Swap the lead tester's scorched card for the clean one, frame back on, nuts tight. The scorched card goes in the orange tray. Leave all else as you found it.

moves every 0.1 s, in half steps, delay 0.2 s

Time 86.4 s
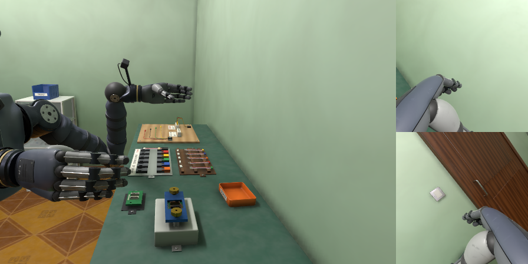C514 R465539357584513552554480418096t515488623i521606624m504606625r487607622l472604602e386614334 L487524482589513455454514412096t515512623i521394624m504394625r487393622l472396602e416594513

hold
R500496500 L500496500
R500488500e500488500 L500488500e500488500
R500478500e498478500 L500478500e498478500
R498468500e496466499 L498466500e498468500
R498458500e502460500 L498458500e502458500
R500448500e510452502 L500448500e508450503
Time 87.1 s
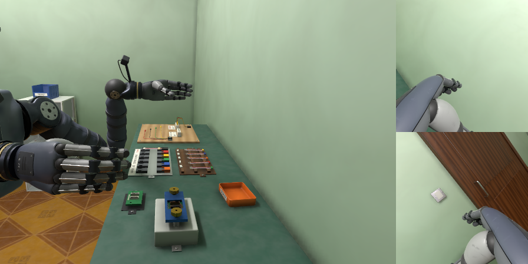C514 R465535357584513552554480418096t515488623i521606624m504606625r487607622l472604602e387609334 L487519482589513455454514412096t515512623i521394624m504394625r487393622l472396602e417590513

R500450500e508454501 L500450500e506450503
R500454500e504456501 L500454500e504454501
R500456500e502458500 L500458500e502458500
R500460500e498460500 L500460500e498462500
R500462500e496460499 L500460500e498460500
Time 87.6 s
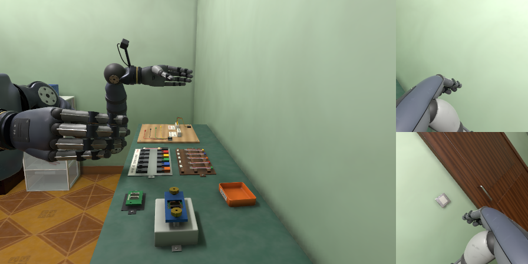C514 R465521357584512552554480418096t515488623i521606624m504606625r487607622l472604602e389597334 L487506482589513455454514412096t515512623i521394624m504394625r487393622l472396602e418577513

R498460500e498460500 L498458500e500460500
R498460500e498460500 L498460500e498462500
R500460500e498460500 L500460500e498460500
R500460500e498460500 L500460500e500460500
R500460498e500460500 L500458500e500460500
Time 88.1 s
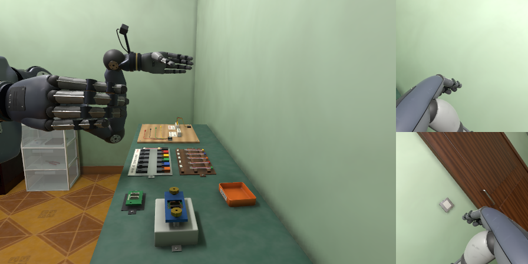C514 R465510357584513552554480418096t515488623i521606624m504606625r487607622l472604602e388586334 L487495482589513455454514412096t515512623i521394624m504394625r487393622l472396602e418566513

R500460498e500460500 L500460500e500460500
R500458500e502460500 L500460500e500460500
R500458500e500460500 L500460500e500460500
R500460500e498460500 L500460500e500460500
R500462500e498460500 L500460500e500460500
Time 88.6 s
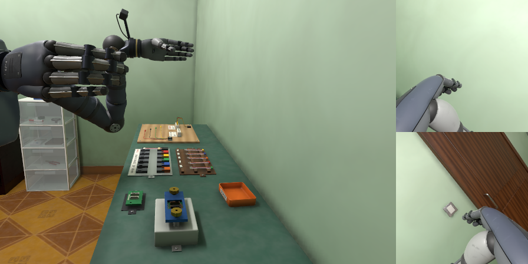C514 R465499357584512552554480418096t515488623i521606624m504606625r487607622l472604602e388575334 L487484482589513455454514412096t515512623i521394624m504394625r487393622l472396602e418554513

R498464500e496464499 L498464498e498464498
R498472500e488468500 L498470498e492472497
R500482500e488478500 L500482500e490482496
R500492500
L500500500
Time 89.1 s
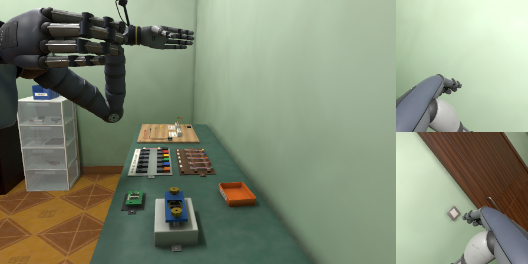C514 R465491357584513552554480418096t515488623i521606624m504606625r487607622l472604602e386566334 L487475482589513456454514412096t515512623i521394624m504394625r487393622l472396602e416546513

hold
hold
hold
B501500502
B505500511
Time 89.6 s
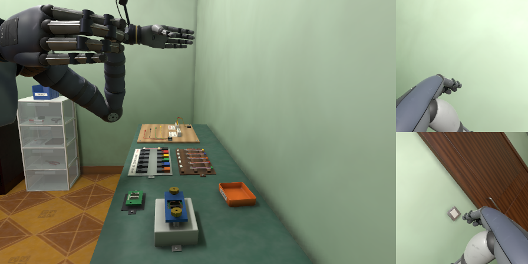C514 R465491357584513552554480418096t515488623i521606624m504606625r487607622l472604602e386566334 L487475482589513455454514412096t515512623i521394624m504394625r487393622l472396602e416546513

B512500527
L504500503 B519501544
R507502505 L505502505 B524501557
B527502563
B528502564
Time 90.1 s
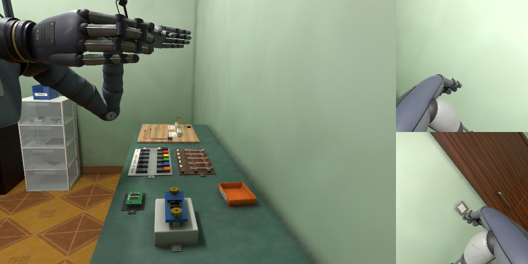C514 R478491370577512562563480425096t515488623i521606624m504606625r487607622l472604602e403566339 L484475497593513467465514407096t515512623i521394624m504394625r487393622l472396602e411546519

B526501558
B521501547
B514501534
L496498497 B507500517
R495498495 L497496495
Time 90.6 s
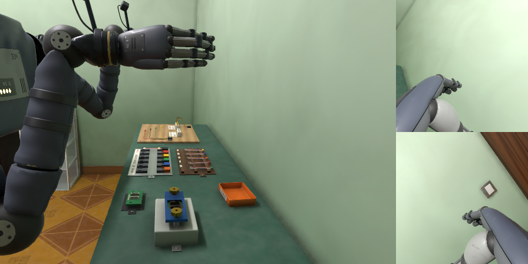C514 R496491396564513576577480439096t515488623i521606624m504606625r487607622l472604602e428566350 L477476522598513486484514402096t515512623i521394624m504394625r487393622l472396602e400546528

R495498493
L499498496
hold
hold
hold
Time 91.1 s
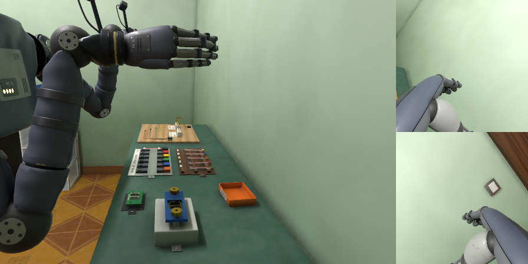C514 R496491396563512576577480440096t515488623i521606624m504606625r487607622l472604602e429566350 L477475522598513486484514402096t515512623i521394624m504394625r487393622l472396602e400546528

hold
hold
hold
hold
hold
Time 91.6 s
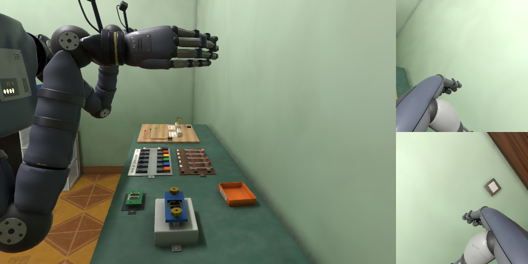C514 R496491396563513576577480440096t515488623i521606624m504606625r487607622l472604602e429566350 L477475522598513486484514402096t515512623i521394624m504394625r487393622l472396602e400546528

Li501500500m501500500r500516501l500505502
Li502500500r500543492l502529507
Li502500500m502500500r502562465l506558491
Lr503548448l507558463
Ll505532455
Ll501507470
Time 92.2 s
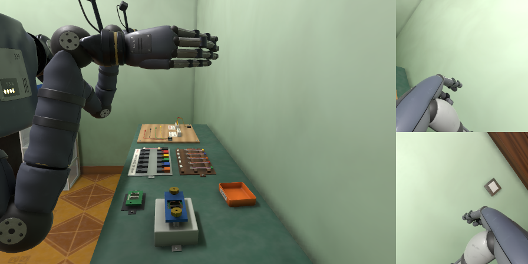C514 R496491397563513576577480440096t515488623i521606624m504606625r487607622l472604602e429566350 L477475522598513486484514402096t515512623i523395624m506394625r488450601l475443603e400546528

Lr500500495l500500490
Lr500499495l500500495
Lr500499496l500500496
Ri501500500m501500500r500484501l500495502 Lr500500498l500499497
Ri502500500r500456492l502471507
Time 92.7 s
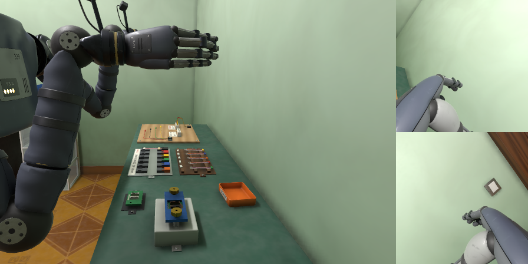C514 R496491397563513576577480440096t515488623i521606624m504606625r487607622l472604602e429566350 L477475522598513486484514402096t515512623i523394624m506394625r490460567l479461562e400546528

Ri502500500m502500500r502438465l506442491
Rr503453448l507442463
Rr502479458l505468455 Lr500499500
Rl501493470
Rl500500490
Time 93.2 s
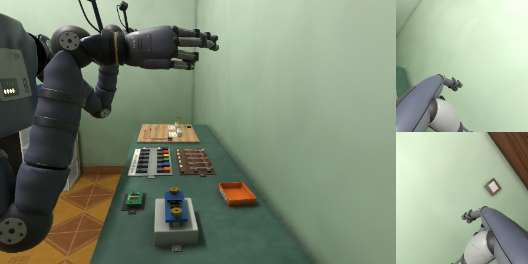C514 R496491397563513576577480440096t515488623i523606624m506606625r490540580l479540582e429566350 L477475522598513486484514402096t515512623i523394624m506394625r490460567l479461560e400546529

Rr500500498l501500498
Rr500500498l501500498 L502502498
Rr500500498 L507506495503504505500
Rr500500498l500500498 L516514488506508511500e504500499
Rl500500498 L525524482512510516500e509500495
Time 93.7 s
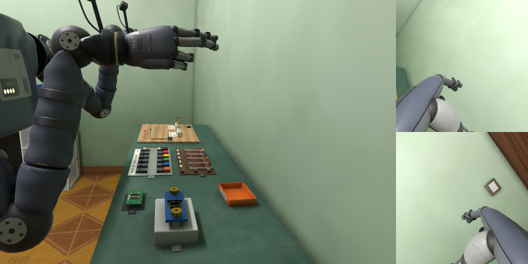C514 R496491397563513576577480440096t515488623i523606624m506606625r490540568l479539563e429566350 L477476522598513486484514402096t515512623i523394624m506394625r490460567l479461560e400546529

L533534473517514523500e511502496
Rr500501499 L540544466520520527500e513500496
Rl500500499 L543552458524526530500e515500494
L546560451529532533500e515500494
L545566442535538536500e517498493
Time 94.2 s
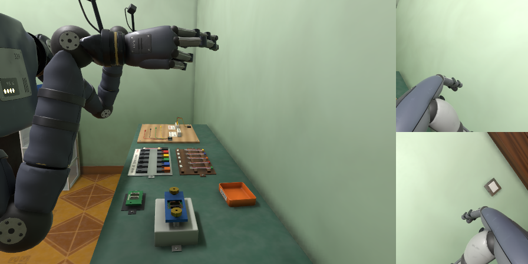C514 R496491396563513576577480440096t515488623i523606624m506606625r490540566l479539560e429566350 L485486514591535476467523408096t515512623i523394624m506394625r490460567l479461560e403546527

L543574434537544538500e522498491
L540580427539548536500e522498491
L534584424541554535500e522498489
L526586421543560533500e524496490
L519586418544566529500e526496490
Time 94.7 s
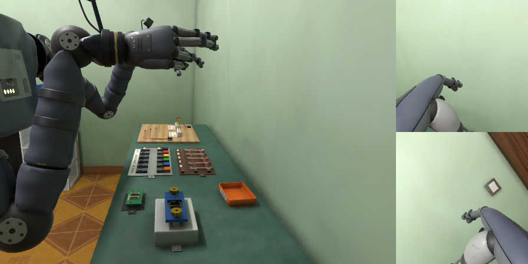C514 R496491397563513576577480440096t515488623i523606624m506606625r490540566l479539560e429566350 L496507496560572464426531440096t515512623i523394624m506394625r490460567l479461560e409546525

L511586419542570527500e526496488
L504584420541572523500e526494488
L498582423538576518500e524494490
L491580428534578513500
L486574433529578511500
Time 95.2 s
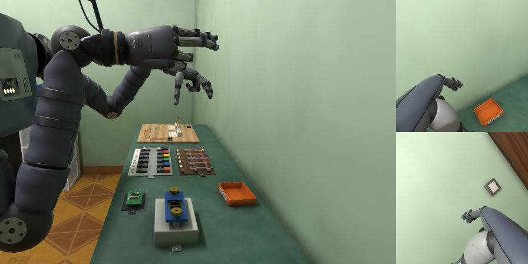C514 R496491397563513576577480440096t515488623i523606624m506606625r490540566l479539560e429566350 L497532475517595475402520509096t515512623i523394624m506394625r490460567l479461560e416544522

L483570439525576508500e524494488
L482564445519572505500e522492491
L481558451516570502500e520492491
L480554456510566500500e520492491
L482548463506562499500e518494491
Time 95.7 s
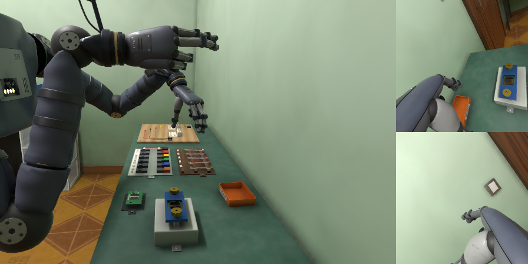C514 R496491397563513576577480440096t515488623i523606624m506606625r490540566l479539560e429566350 L493551459498600495433503574096t515512623i523394624m506394625r490460567l479461560e423542518

L483542469504556499500e518494491
L484538471502550498500e515492492
L486534475500542498500e513492494
L489526480498536498500e511494494
L490522484498530498500e509496493
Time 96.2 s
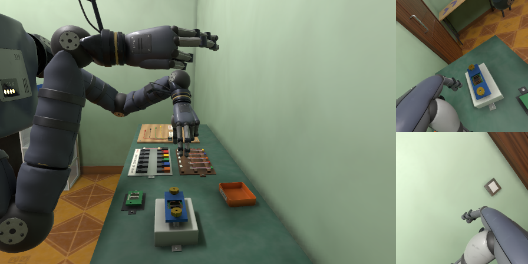C514 R496491397563513576577480440096t515488623i523606624m506606625r490540566l479539560e429566350 L488563450498600501480498598096t515512623i523394624m506394625r490460567l479461560e427540516

L492518489498524498500e507496495
L495512493498516498500e504496499
L497506495498510500500
hold
hold
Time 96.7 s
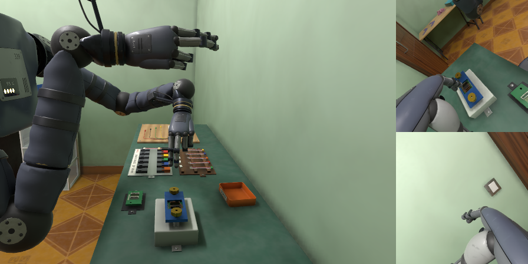C514 R496491397563513576577480440096t515488623i523606624m506606625r490540566l479539560e429566350 L486568446500600500503500600096t515512623i523394624m506394625r490460567l479461560e429539515

R498516498493498503500t500502501i500497501m500498500e501498466 L501508492t500498501i500503501m500502500
R499536496485494506500t500510501i500487501m500490500e498494433 L501518480t500490501i500513501m500510500
R500562490474490510500t500511501i500486501m500488500e488496421 L503526466t500489501i500515501m500512500
R498582488465488515500t500514501i501489500m500488500e476498421 L505530458t500486501i501511500m500512500
R498594488459486518500t500512500i501490500m500488500e474494423 L505534458t500488500i501510500m500512500
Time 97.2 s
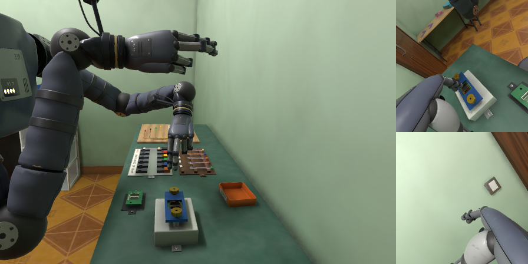C514 R496496396560520577579478444089t515494624i523596626m506600625r490540566l479539560e428565339 L486571443500600500504500600089t515506624i523404626m506400625r490460567l479461560e430541512

R497600491457484518500t500512500i500489500m500488500e473490427 L506532460t500488500i500511500m500512500
R497602491457484518500t500512500i500489500m500488500e478488434 L505526468t500488500i500510500m500512500
R498602490457484518500t500506500i500499500m500497500e483484443 L503518478t500493500i500501500m500503500r500500499
R499600492457486518500t501522497i499491499m500490498r500500498l500501498e489482454 L500510488t501477497i499509499m500510498r500500497l500500498
R499602494457486518500t500499500i500499500m500499500r500499500l501500500 Lt500501500i500501500m500501500r500501500l501500500
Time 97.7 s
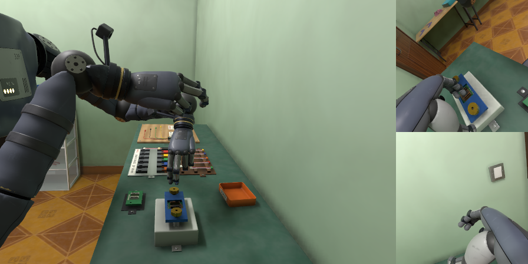C514 R494525393544558569590473465053t515513625i524580626m506581625r490540566l479539560e421563320 L487579433499600500504500600053t515487625i524420626m506419625r490460567l479461560e432545506

R497602493456484520500t501516497i499489498m500489498r500500499l501500499 Lt501484497i499511498m500511498r500500499l501500499
R497602493456484520500t499492501i501502500m500501501r500500501l500500501 Lt499509501i501498500m500498501r500500501l500500501
R498598500459486518500
R499592506459486516500
R497584518459486516500i500502500 Lt500504500i500498500
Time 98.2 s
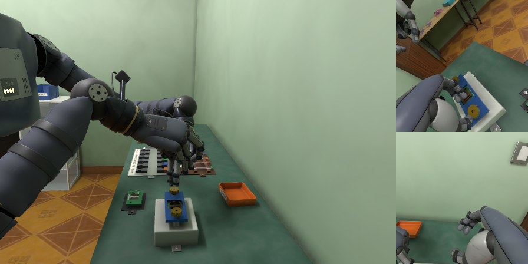C514 R493554390523587544597480488037t515522624i523575625m506575625r490540565l479539559e420559314 L487580432500600500504500600037t515477624i523425625m506425625r490460565l479461559e432545505

R495576530461486516500
R495562544463488515500
R496550552468488513500e548496558
R497536548474490510500
R497524534481494507500
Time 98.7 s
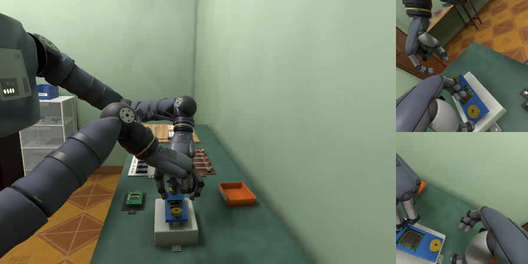C514 R492575397505599511600494505047t515516625i524578625m506578625r490540566l478539560e430559325 L487580432500600500504500600048t515484624i524422625m506421625r490460566l478461560e432545505

R497512518 L500498500
R497504506498498502500
hold
hold
R500510500t500505500i500496500m500496500 L498512502t500495500i500504500m500504500
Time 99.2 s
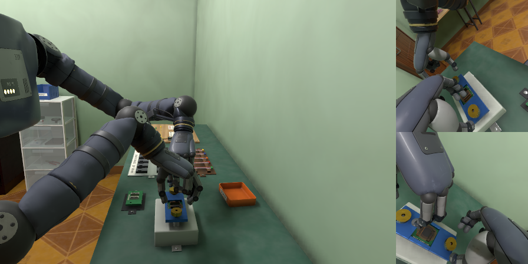C514 R491580402500600499599500510047t515516625i524578625m506578625r490540566l478539560e434558331 L487580432500600500504500600048t515484624i524422625m506421625r490460566l478461560e432545505

R498522502502502500500t500506500i500495500m500495500 L496524501t500494500i500505500m500505500
R498530502t500506500m500495500 L496530501m500505500
R498530502t500505500i500496500m500495500 L498530502500500498500t500496500i500504500m500505500
R498526500t500505500i500496500m500495500 L500528500t500496500i500504500m500505500
R500522500t500505500i500496500m500495500 L500522500t500496500i500504500m500505500
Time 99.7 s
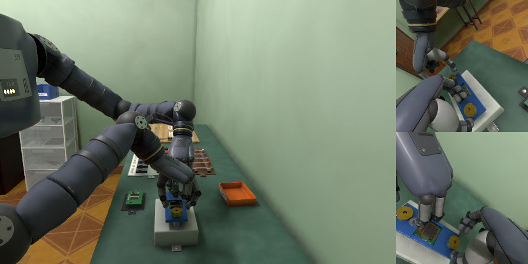C514 R490585403500600500600500510036t515521625i524573625m506573625r490540566l478539560e431560330 L487585433500600500504500600038t515479624i524427625m506427625r490460566l478461560e430547505

R500514500t500505500i500496500m500495500 L500512500t500496500i500504500m500505500
Rt500505500i500496500m500495500 Lt500496500i500504500m500505500
Rt500500499i500496500m500495500 Lt500496500i500504500m500505500
Ri500496501m500495500 Lt500496500i500504500m500505500
Ri500496500m500500499 Lt500495500i500504500m500501500
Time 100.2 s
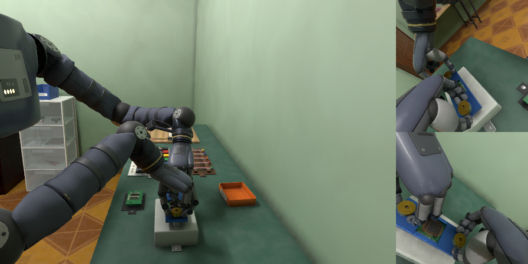C514 R490589403500600500600500510024t515527625i524567625m506565626r490540566l478539560e430561330 L487589433500600500504500600025t515473624i524433625m506434625r490460566l478461560e429548505

Ri500495500m500500499 Lt500499499i499500500m500501499
Rt500499500i500498499m500499499 Lt501488496i499505498m500506497r500500499l501500499
Rt501511498i499494498m500493498r500500499l501500499 Lt502477492i498510497m500512495r500500497l501500497
Rt502521494i498489496m500488496r500500497l501500497 Lt503470488i498515495m499515493
R498500500500496500500t502522493i498488496m500488495 L498498500500496500500r500500497
R498498502498490500500t502520494m499490496r500500497l501500497 L498498500500492500500m499515494r500500497l500500498
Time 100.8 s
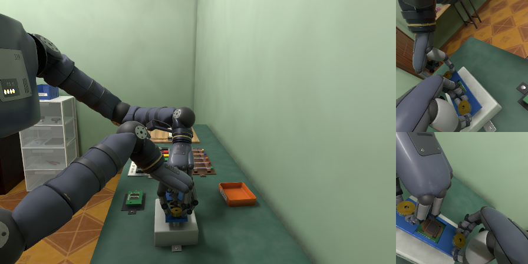C514 R491589403500600500600500510021t515527624i524563625m506563625r490540565l479539559e430561330 L487589433500600500504500600019t515470624i523435625m506437625r490460564l479461558e429548505

R498498502498482500500r500500497l501500498 L498498500500484500500m500514494l500500498
R498500502500472500500l501500498 L500498500500470500500i498515495r500500497l500499498
R498500500502446500500r500500497l500500498 L498498500500444500500t504473489i498514495r500500497l501499498
R498500500502420500500l500500498 L498498500500420500500t504474491i498513496m500513495l500499498
R498500500500408500500t502522493i498487496m500489496r500501497l500500498 L498498500500410500500t503476491i498512496m500512495r500499498l500499498
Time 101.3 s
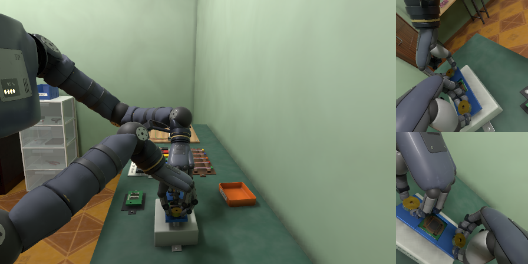C514 R491589403500600499596500528019t515528624i524563625m505562625r490540561l479539555e431558324 L487589433500600500485500599018t514469624i524436625m506438625r490460560l479460555e425550508

R498500500500406500500t502525492i498486496m500488495l500501498 L498498498500408500500t503477492l500500498
R498500500502406502500t502527490i497485495m500487494r500501498 L498498498500406500500t503479493i499511497m500511496r499499498l500499498
R498500500502406502500t502525491m500488494r500501498l500501499 L498498498500406500500t503480493i499510497m500510496r499499499
R498500498502406500500t502522492i498487495m500489495l500501499 L498498498500406500500
R498500498500406500500t501520494m501490496r499501499 L500498498500406500500t503481494i498509497r500498499
